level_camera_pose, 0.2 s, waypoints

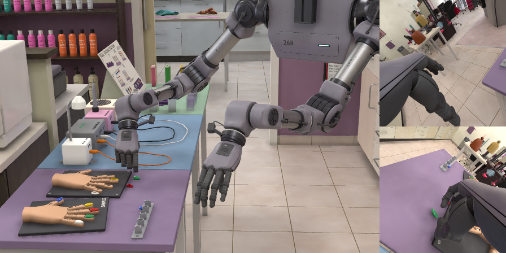R -204 710 1780, 0 100 -2, 4 -2 -100, 11, tips 16 28 109, 22 64 109, 5 44 74, -11 40 66, -27 37 59. L 41 600 1331, -11 99 -9, 48 14 87, 96, tips 15 12 123, 26 -105 124, 5 -106 125, -16 -106 122, -40 -102 103. Base. Camera 739, -1 30 95, 100 2 0
R449677695500600498504498400011t500500500i500500500m500500500r500500500l500500500 L510650583489599491548514587096t500500500i500500500m500500500r500500500l500500500 B500500500

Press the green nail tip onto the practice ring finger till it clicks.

R449676694501600495493495400011
